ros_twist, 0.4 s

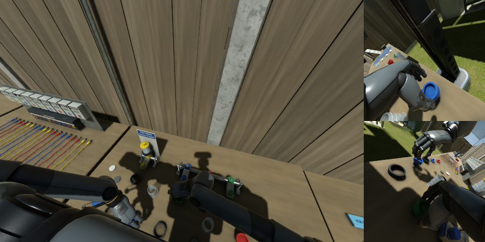R 310 91 41, 1 0 -100, -19 98 0, 45, tips 17 17 123, 26 78 125, 6 80 124, -15 74 121. L 150 281 68, -1 1 -100, 37 93 1, 62, tips 17 -7 124, 27 -86 124, 6 -86 124, -16 -86 121. Base. Camera 129 24 775, 70 21 -68, 29 -96 0

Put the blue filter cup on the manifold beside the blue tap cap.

right_twist: {linear: {x: 0.028, y: -0.043, z: 0.092}, angular: {x: 0.00, y: 0.00, z: -0.03}}
right_gripper: {position: 0.030}
right_thumb: {thumb_x: 0.000, thumb_y: 0.000, thumb_z: 0.000}
right_index: {index_x: 0.000, index_y: 0.002, index_z: 0.001}
right_middle: {middle_x: 0.000, middle_y: 0.000, middle_z: 0.000}
right_ring: {ring_x: 0.000, ring_y: 0.000, ring_z: 0.000}
left_twist: {linear: {x: 0.000, y: 0.000, z: 0.000}, angular: {x: 0.00, y: 0.00, z: 0.00}}
left_gripper: {position: 0.062}
left_thumb: {thumb_x: 0.000, thumb_y: 0.000, thumb_z: 0.000}
left_index: {index_x: 0.000, index_y: 0.000, index_z: 0.000}
left_middle: {middle_x: 0.000, middle_y: 0.000, middle_z: 0.000}
left_ring: {ring_x: 0.000, ring_y: 0.000, ring_z: 0.000}
cmd_vel: {linear: {x: 0.000, y: 0.000}, angular: {z: 0.000}}
